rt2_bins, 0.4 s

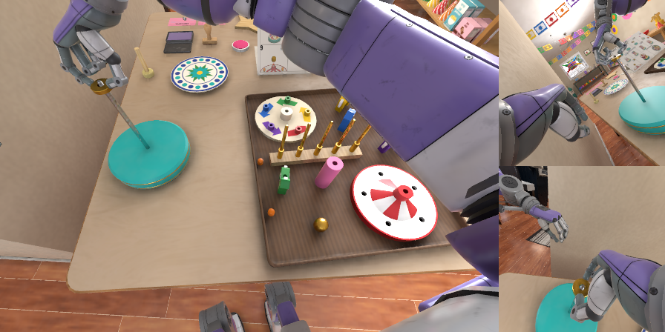R 557 137 956, -31 8 -95, 50 86 -8, 19, tips 18 23 107, 17 69 107, 6 45 62, -10 43 55. L 519 362 909, 43 -24 -87, -76 42 -50, 10, tips 15 -34 125, 21 -60 126, 4 -59 125, -12 -60 122. Base. Head -18 59. Camera 174 -21 1205, 48 -16 -86, -31 -95 0

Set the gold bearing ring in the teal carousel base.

0 128 128 90 128 128 128 244 128 132 127 129 125 127 128 128 128 128 128 128 128 128 128 128 128 128 227 128 128 128 128 128 128 128 128 128 128 128 128 128 128 128 128 128
